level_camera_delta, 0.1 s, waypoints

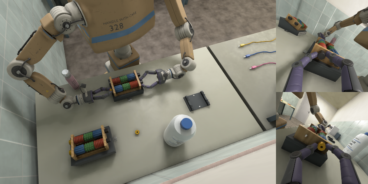R -165 808 408, 95 0 31, 26 -52 -81, 21, tips 0 -20 147, 0 17 148. L 24 807 470, -95 0 -31, -26 -52 81, 19, tips 0 17 146, 0 -19 147. Base. Camera 882, 0 90 45, 100 0 0

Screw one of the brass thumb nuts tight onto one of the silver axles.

R499500500551500517483t500517493i500478489 L501500499449500484483t500484493i500524490 B500500500
